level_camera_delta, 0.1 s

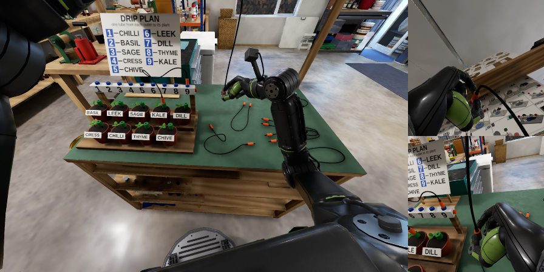R 67 285 467, -72 67 19, 22 -4 98, 1, tips 17 34 106, 19 57 108, 6 44 70, -10 41 61, -21 40 55. L 28 -179 526, 31 1 95, 0 100 0, 2, tips 18 -33 107, 20 -56 108, 6 -45 63, -11 -43 56, -22 -42 50. Base. Camera 493, 0 74 67, 100 0 0

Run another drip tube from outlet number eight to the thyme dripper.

R500487505500501500499t502510495i502491495m500500497r500500498l500500498 L493517502494500495498t501495497i501507496m500500500r500500500l501500500 B500500500
